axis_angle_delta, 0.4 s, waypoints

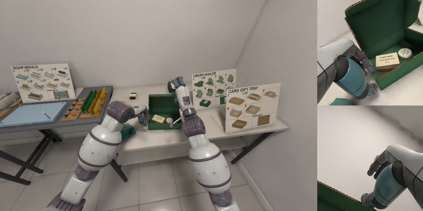R 744 -52 1074, 94 26 -22, 21 7 98, 51, tips 21 21 153, 30 93 154, 6 93 154. L 654 120 871, 5 -23 -97, -99 8 -6, 31, tips 22 -32 153, 30 -84 155, 5 -84 154. Base. Head 4 42. Camera 210 5 1409, 75 5 -66, 7 -100 0

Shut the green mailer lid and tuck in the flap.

right position: 0.2 0.1 -1.6; rotation: 0.32 -0.95 -0.01 1.8; gripper: 6.6; thumb: 0.2 -1.4 0.1; index: 0.0 0.0 0.0; middle: 0.0 0.1 0.1
left position: 0.2 0.0 -2.3; rotation: 0.27 0.96 -0.01 3.2; gripper: 3.4; thumb: 0.0 0.0 0.0; index: -0.1 -0.7 0.2; middle: 0.0 0.0 0.0
base: 0.0 0.0 0.0
